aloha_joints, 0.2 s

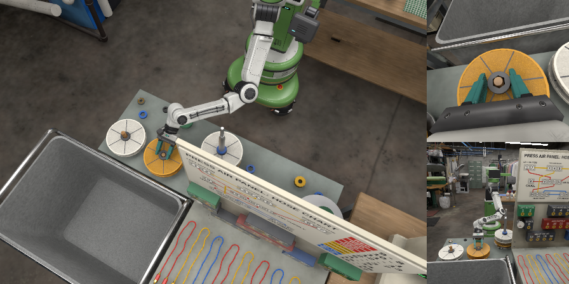R joints -15 52 64 72 -7 -61 129, 1032 -201 90, 79 0 -61, 0 -100 0, 49. Torso joints 383. Base. Camera 1382 263 1548, -33 -17 -93, -44 90 -1
[-0.269, 0.907, 1.110, 1.252, -0.122, -1.070, 2.250, 0.52, 0.383, 0.000, 0.000, 0.000]

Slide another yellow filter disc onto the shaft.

[-0.292, 0.942, 1.099, 1.331, -0.163, -1.152, 2.275, 0.41, 0.383, 0.000, 0.000, 0.000]
